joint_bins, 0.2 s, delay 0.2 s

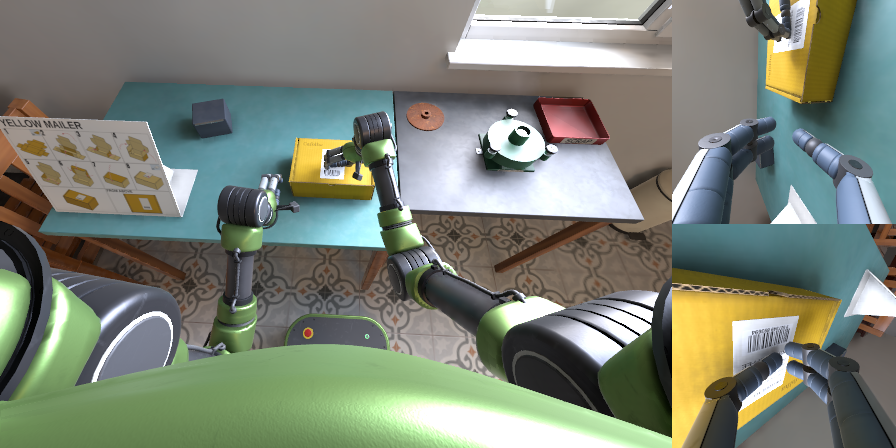R joints -19 23 91 -2 -95 -78, 620 47 887, 16 69 -71, -29 72 63, 3, tips 0 -10 145, 12 9 146, -12 9 147. L joints -7 -13 140 -2 -107 6, 486 190 947, 86 0 -50, -50 0 -86, 18, tips 0 18 145, 12 -17 147, -12 -18 147. Torso joints 576. Base. Camera 93 4 1560, 43 2 -90, 5 -100 0

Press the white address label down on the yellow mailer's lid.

127 129 139 128 116 128 21 128 128 128 128 128 128 128 128 128 128 128 128 128 128 128 37 128 128 128 128 128 128 128 128 128 128 128 128 128
